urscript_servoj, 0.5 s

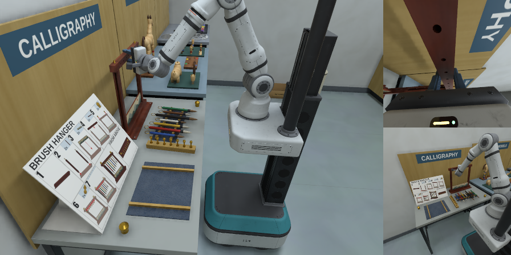R joints -16 22 119 -121 68 58, 666 -16 342, 79 -61 0, 0 0 100, 28. Torso joints 442. Base. Camera 285 1047 687, 6 -83 -56, -100 -8 2
servoj([-0.2716, 0.3873, 2.0831, -2.1057, 1.1882, 1.0050])
rq_move(190)
set_torso([0.442])
set_base([0.000, 0.000, 0.0000])

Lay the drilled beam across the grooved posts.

servoj([-0.2718, 0.3883, 2.0848, -2.1023, 1.1836, 1.0034])
rq_move(139)
